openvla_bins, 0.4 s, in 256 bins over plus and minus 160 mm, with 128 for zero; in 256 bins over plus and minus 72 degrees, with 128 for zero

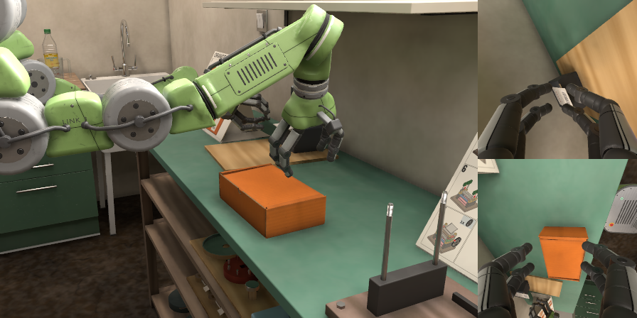R 128 -2 907, 3 78 63, -90 30 -32, 77, tips 18 -47 146, 18 47 147, -18 47 146, -18 -47 146. L 74 -123 1403, 89 38 24, -45 69 57, 21, tips 18 21 146, 18 -16 145, -18 -16 145, -18 15 145. Base. Camera 470, -1 -95 -32

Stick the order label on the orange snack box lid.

128 128 128 128 128 128 158 128 128 128 128 128 128 128 128 128 128 128 128 138 131 166 98 101 115 52 128 133 131 128 115 132 128 116 132 128 141 132 128 128 128
